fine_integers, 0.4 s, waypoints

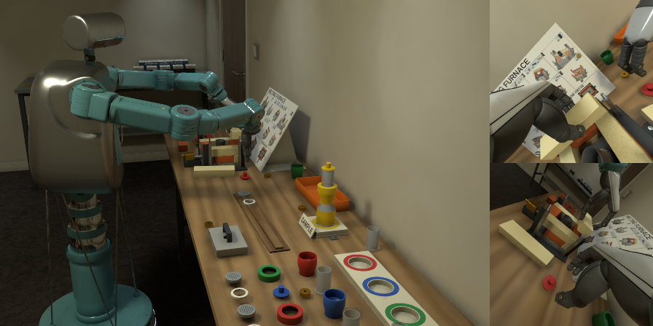R 613 -92 103, 0 -1 -100, 20 98 -1, 49, tips 15 15 125, 21 78 126, 4 79 125. L 611 107 151, -1 0 -100, -100 3 1, 34, tips 16 -22 124, 21 -71 125, 4 -72 125. Base. Camera 182 -1869 699, 22 92 -32, 97 -23 -1
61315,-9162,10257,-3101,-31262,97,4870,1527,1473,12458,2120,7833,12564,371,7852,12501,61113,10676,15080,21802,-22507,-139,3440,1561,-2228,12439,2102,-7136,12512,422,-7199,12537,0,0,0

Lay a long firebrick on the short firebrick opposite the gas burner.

61297,-9147,10257,-3354,-31238,101,4919,1541,1482,12460,2123,7813,12563,374,7859,12497,61186,10928,13888,22062,-22754,-716,1963,1761,-4600,11821,2041,-5583,12132,388,-6359,12299,10,62,-1
